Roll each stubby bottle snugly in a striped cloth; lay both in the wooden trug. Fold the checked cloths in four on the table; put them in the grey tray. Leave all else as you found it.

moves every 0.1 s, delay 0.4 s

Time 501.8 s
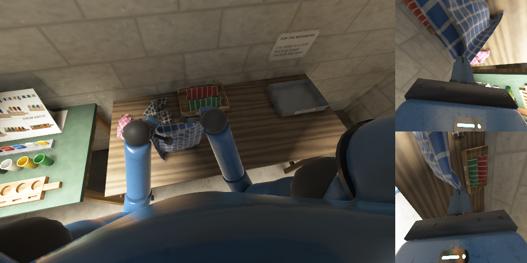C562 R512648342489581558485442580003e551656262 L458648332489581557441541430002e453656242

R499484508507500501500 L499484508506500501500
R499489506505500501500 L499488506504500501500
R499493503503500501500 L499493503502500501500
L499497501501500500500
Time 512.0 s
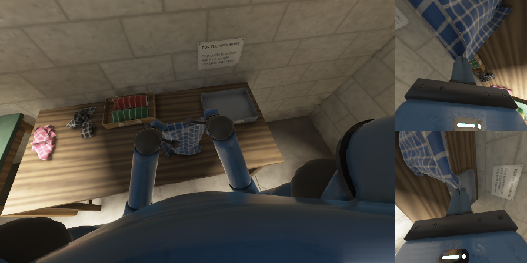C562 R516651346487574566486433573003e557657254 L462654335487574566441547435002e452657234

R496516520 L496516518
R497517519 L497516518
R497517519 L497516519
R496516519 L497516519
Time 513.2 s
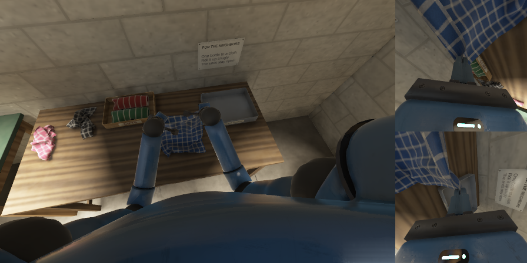C562 R511673371487574566486433573003e552656264 L457676360487574566441547435002e453656245

R497517519 L496516518
R496517520 L496516518
R496516519 L497516519
R496516519 L497515519
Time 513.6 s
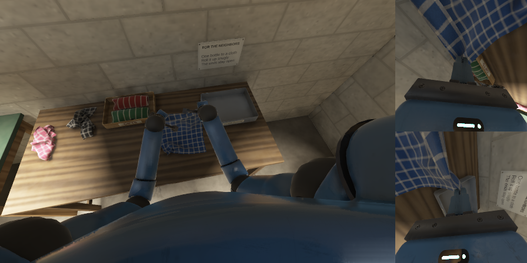C562 R509681380487574566486433573003e550655270 L455683368487574566441547435002e454655251

R497516519 L496515519
R497516519 L496515518
R496515518 L497514517
R496514518 L497514517
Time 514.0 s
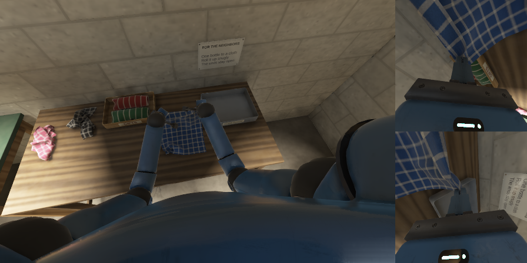C562 R507689389487574566486433573003e547653276 L454691377487574566441547435002e454653258

R497515518501500500500 L497514517
R497515518 L497514517
R497514518 L497514517501500500500
R496514518 L496514518
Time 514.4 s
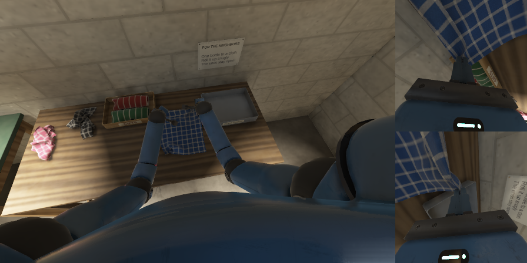C562 R506696397487574566486433573003e544650284 L452698385487574566441547435002e454650266

R496515518 L496514518
R497515518501500500500 L497513517
R497513516 L498512515
R497510514 L498510513
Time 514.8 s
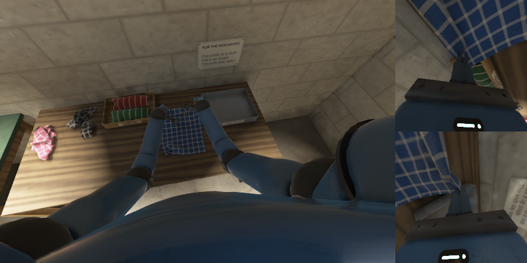C562 R504703406487574566486433573003e541646292 L450705393487574566441548435002e454646275

R498507510 L498507509501500500500
R500504505 L499503505
R500501501 L500501501
hold
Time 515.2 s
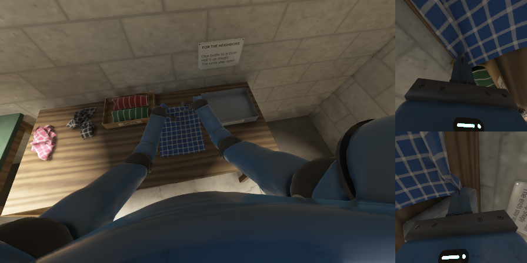C562 R503710413487573567486432572003e538640303 L449711401487574566441548435002e454639286

hold
hold
hold
hold
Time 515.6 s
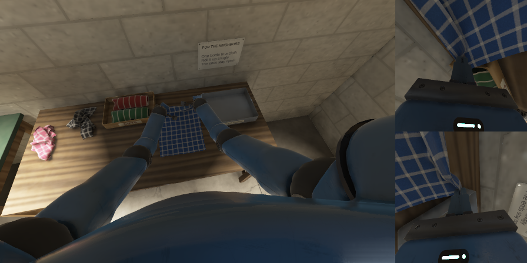C562 R502711416487573567486432572003e536635308 L449712403487573567441548436002e453635291

hold
hold
hold
R501498497499500500500 L500498498499500500500
R501497494497500500500 L500496495497500500500
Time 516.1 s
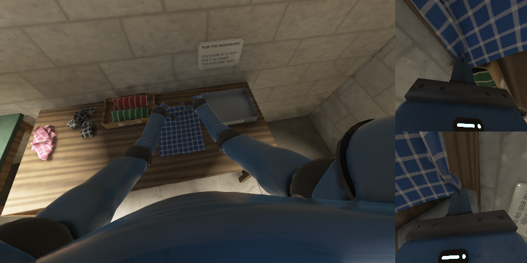C562 R502711416487573567486432572003e536635308 L449712403487573567441548436002e454635291

R502495489495500499500 L500493489495500499500
R503492484493500499500 L500491484493500499500
R503491479491500498500 L500490479491500498500
R504490476490500498500 L501488477490500498500
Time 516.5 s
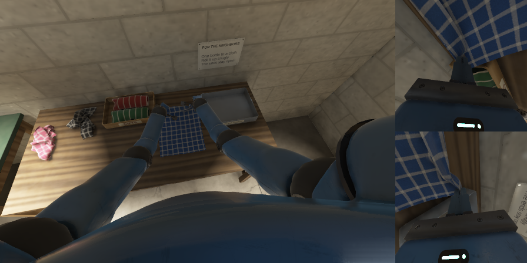C562 R502711415487574566486433573003e536636307 L449712402487574566441547435002e453635290

R504491474489500498500 L502490475489500498500
R504494473489500498500 L502493473489500498500
R504497472488500498500 L502496472488500498500
R504498471488500498500 L502497471488500498500
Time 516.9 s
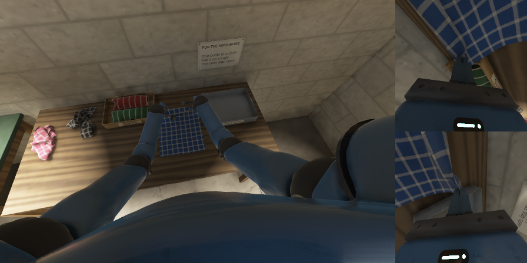C562 R504707407489582557485442580003e538640302 L449708394489582557442541430002e453640284

R504500471488500497500 L502500470488500498500
R505502471489500497500 L502502470488500498500
R505505471489500498500 L502505471489500498500
R504508472489500498500 L502508472489500498500
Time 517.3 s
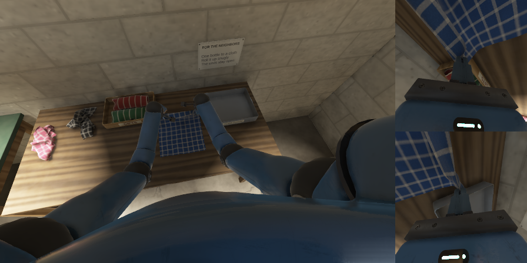C562 R506705395491590542483457589003e540644297 L450705382492590542443530424002e453644278

R504509473490500498500 L502510473490499498500
R505511473490500498500 L502511473490499499500
R505512474490500498500 L502512473490500499500
R504512475491500499500 L503512474491500498500
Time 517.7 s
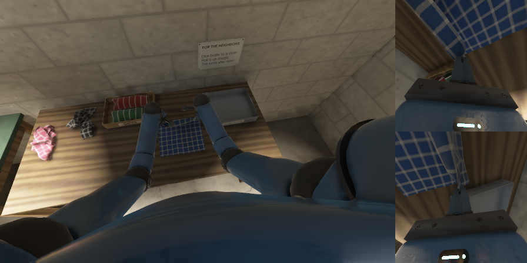C562 R508707382495596526482474595003e541646293 L451706369495596526443519420002e452646274

R504513477492500499500 L503513477492500498500
R504514480493500498500 L502513480493500499500
R503515483494500498500 L502515482494500499500
R503515484495500499500 L502516483495500499500
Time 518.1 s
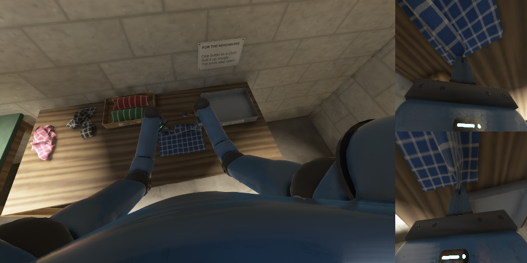C562 R510711370498599511481488598003e542647290 L452711357498599511444508418002e452648271

R503515485495500499500 L501515485495500499500
R503515485495500499500 L502515485495500499500
R503514486496500499500 L502514486496500500500
R503513488497500500500 L501513487496500500500
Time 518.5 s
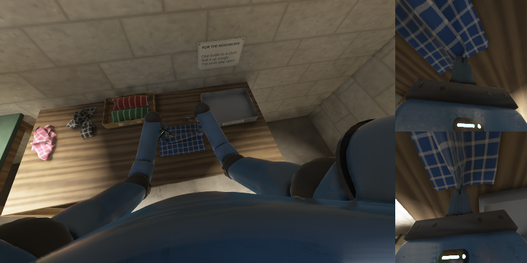C562 R511718361500600501481499598003e542649288 L453718348500600501444501417002e452649269

R502512490497500500500 L501512490
R502511492 L501511492498500500500
R502510494499500499500 L501510493
R501508495 L500508494
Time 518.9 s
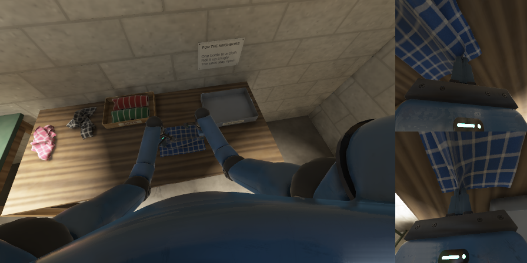C562 R512725355501600494481506598003e543649287 L454725342501600494444496417002e452650267

R501505497 L500506496
R501503497 L500503498
hold
L499500499
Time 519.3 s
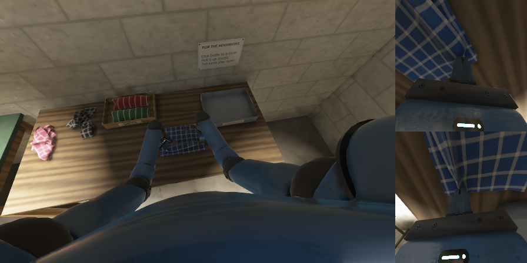C562 R513730352502600492481509598003e543649286 L455729339502600492444494417002e452650267

hold
hold
R501501500 L500501500
R501502500501500500500 L500502500501500500500
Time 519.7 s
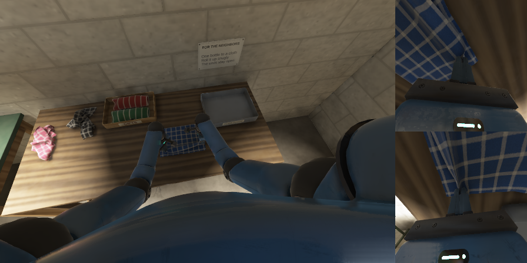C562 R513731351502600492481509598003e543650285 L455731338502600492444494417002e452650266

R500505500503500501500 L499504500502500501500
R500507499504500501509 L499506499504500501490
R500507498504500500500 L499507498504500501500
R500507498504500500510 L498507498504500501510
R501506498503500501506 L498506498503500501507
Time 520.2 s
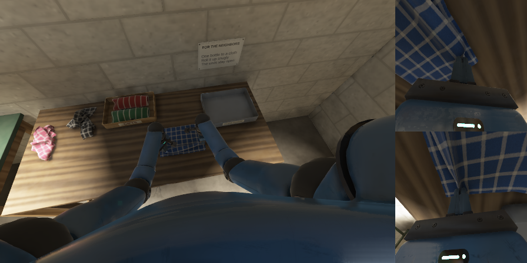C562 R513732351501600493481507598003e543650285 L455732338502600493444495417002e452650265

R501503497502500501506 L498504498502500501513
R501501496 L498501497
R500500496500500500511 L498500496500500500518
R500500495 L497500496
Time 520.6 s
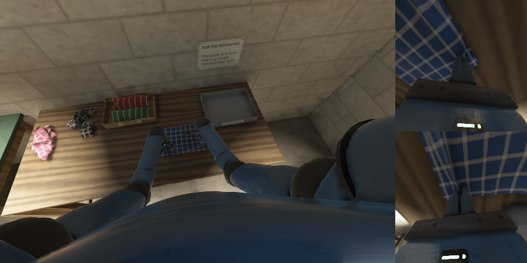C562 R513735350500600499481501598013e544651282 L454735337500600498444499417002e452652262

R501500495500500500508 L497500497500500500508
R501500495 L498500496
R501500496500500500507 L498499496500500500507
R501500496 L498499496
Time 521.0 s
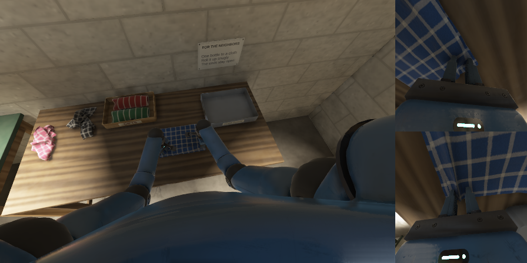C562 R513736349500600500481500598023e545652280 L453736336500600499444499417024e452652260

R501498496500500500505 L498499497500500500504
R501495496 L498496497
R500492497 L498491497
R500487498 L499486498
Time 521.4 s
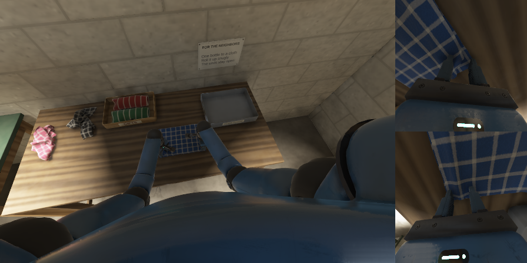C562 R514736347500600500481500598038e546653278 L452735334500600500444499417039e452653258

R501482499 L499483500500501500500
R505481500501497499500 L498483501500503500500
R510482502501494499500 L495484503500506500500
R516484503502490500500 L491486505500509500500
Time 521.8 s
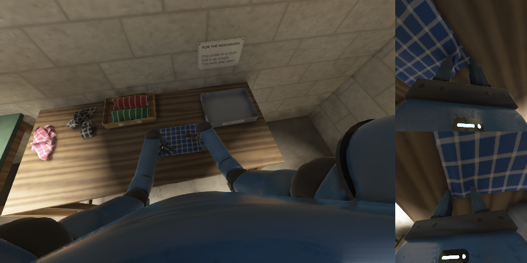C562 R514733345500600500481500598043e547653275 L451733333500600500444500417043e451653256

R521485504503487500500 L489487508500512500500
R525486503503485499500 L488489508500514500500
R526486504503483499500 L486490509500516500500
R527487504503483499500 L485491509500516500500
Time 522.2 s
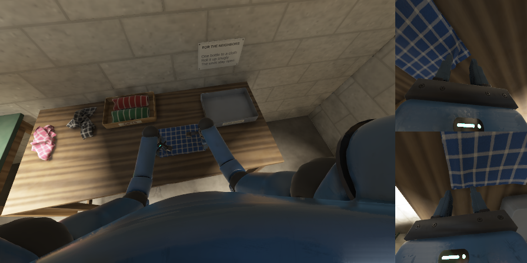C562 R517725346500600502474499597043e548654273 L450725334500600500439500421043e451654255

R527487505503483499500 L485491509500515500500
R527487505503483499500 L486491508500516500500
R526487504504483499500 L486491508500516500500
R523488503503485499500 L487492508500514500500
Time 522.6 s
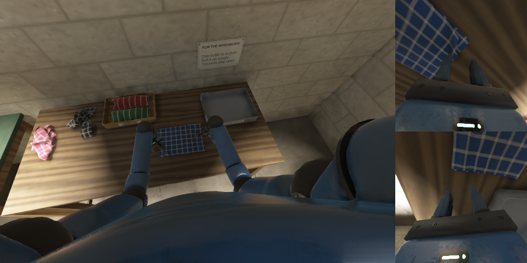C562 R528718347500600506452494587043e552655268 L444721338500600500422500437043e450653258

R519490503502487499500 L490493507500511500500
R514493503502491499500 L493495505500508501500
R509496502502495500500 L495497502500505501500
R504497501501498500500 L498498501500502500500
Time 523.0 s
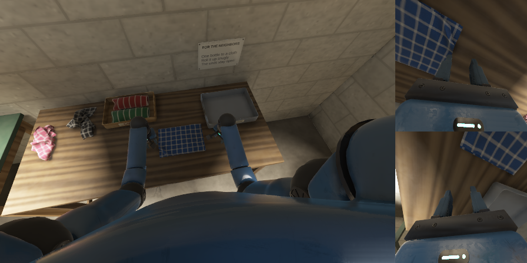C562 R540713349498599511431491572043e555656264 L437717341500600500410500457043e448652262

hold
L500500500500500500500
hold
hold
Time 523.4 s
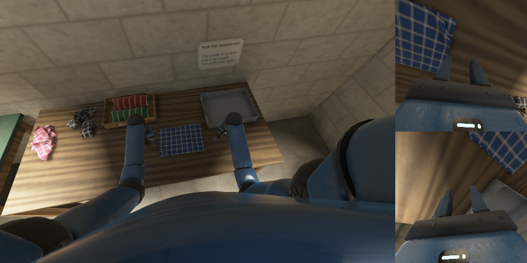C562 R545710350497599514423489563043e556656263 L434715343500600500406500467043e447651264

hold
B502502500
B508507499
R499500500 B516514499
B523521498
B527525498
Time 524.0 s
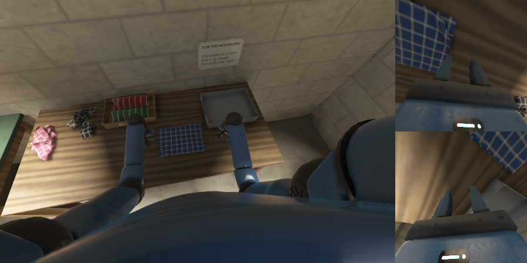C562 R545710351497599514423489563043e556656263 L434715343500600500405500467043e446651264

B528525498
B527523498
B522520498
B515514499
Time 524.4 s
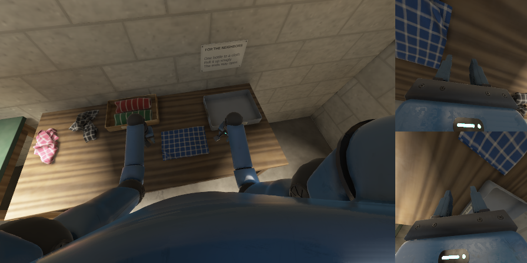C562 R544710351497599514423489563043e556656263 L434714344499600500405500467043e447651264

B507506500
hold
hold
hold
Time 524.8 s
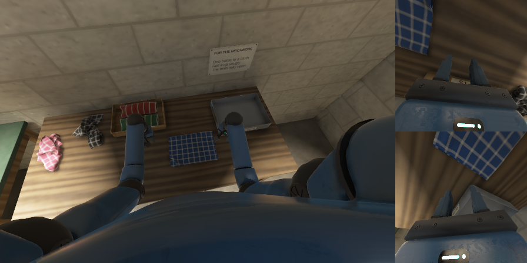C562 R546710350498599513423490563043e558656261 L435715343500600500405500467043e449650262

hold
hold
R494501500499498500500 L497501500 B500500500
R489501498499496499500 L497500498501501500500
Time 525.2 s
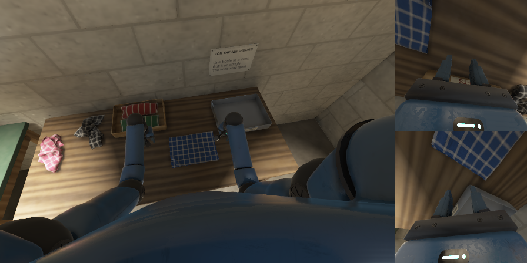C562 R545710351497599514423489563043e555656264 L434715344500600500405500467043e446651265

R482501497499492499500 L496498495502502500500
R474502495498488499500 L494497493502503501500
R467504494497485499500 L492498492502503501500
R462505494497484498500 L490498493502503501500
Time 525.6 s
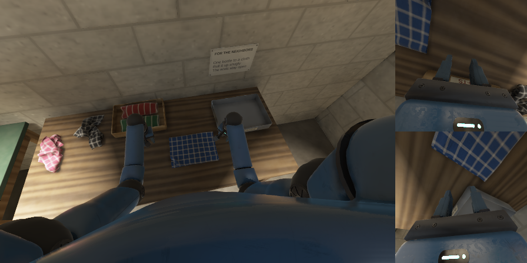C562 R544710350497599513422490561043e556656263 L434715343500600500405500468043e447651264

R460505494496483498500 L489498492502503500500
R460504494496483499500 L489498492503504500500
R461504494497483499500 L490498492503504501500
R462505493497483499500 L491497492503504501500
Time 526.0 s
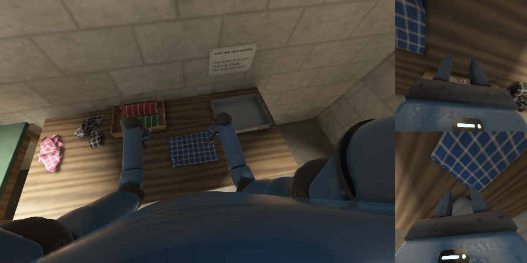C562 R531712348497600509411493545043e554656266 L431714341499600503404500472043e446652261

R461506493497484499500 L491497491502504501500
R460507494498486499500 L491497492502504501500
R460508494498487499500 L491497492502505501500
R459510493499489500500 L491498492501506501500
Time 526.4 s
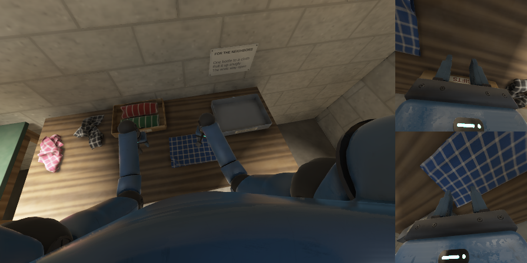C562 R514714345499600503402498521043e550655270 L427713337498600508403500477043e446654255

R459511492500490501500 L491497492501507501500
R460512492500490501500 L491497491501507501500
R463513493500491500500 L493497492501506501500
R467514494500492500500 L494497494501505501500
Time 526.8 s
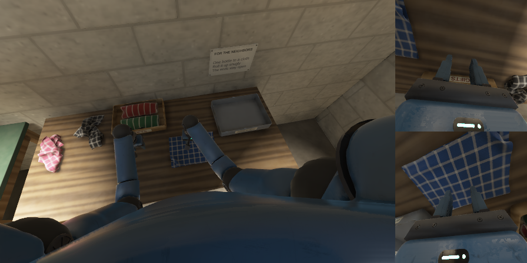C562 R496718342501600500400501499043e542652276 L422712333498599511401500485043e446655250

R474515495500494501500 L495498495501503501500
R481517496500497501500 L497499497500502500500
R487518498 L499499499500501500500
R492516499
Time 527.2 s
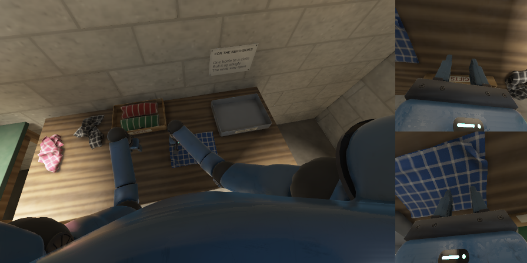C562 R479724339501600500401501485043e532649281 L419711330498599513400498494043e446655247

R496513499
R499510500
R500508500
R500505500
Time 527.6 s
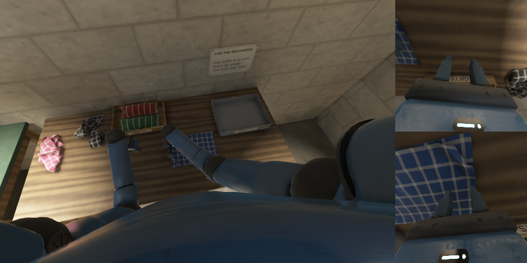C562 R471731337501600500402500480043e525645285 L418710329498599513400498497043e447655246

R500503500
R500503500500499500497
hold
R501503499500500500490
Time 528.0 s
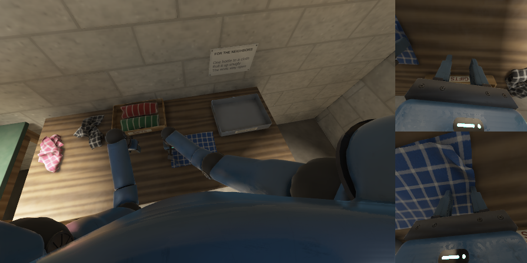C562 R470736337500600500402500481043e522643287 L418710329498599513400498497043e447656246

R501503499500500500490
R501503499500500499490
R501503499500500499509
hold
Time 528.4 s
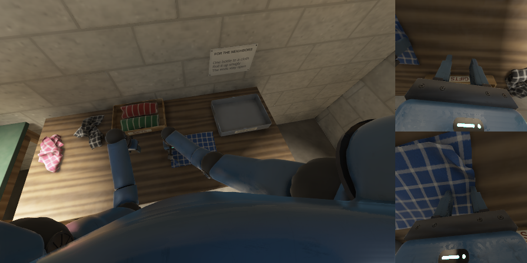C562 R470736338500600500402500480043e521642288 L418710329498599514400498497043e446656246

hold
hold
hold
R502503499500500499495
